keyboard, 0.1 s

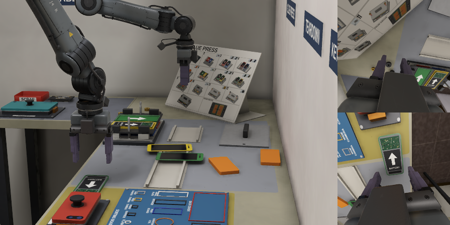R -206 484 1406, 0 100 0, -100 0 10, 78. L 56 413 2069, 0 100 0, -13 0 -99, 42. Base. Camera 556, 0 25 97, 100 1 0

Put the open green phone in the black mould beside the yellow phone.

R> a1 f7 s4
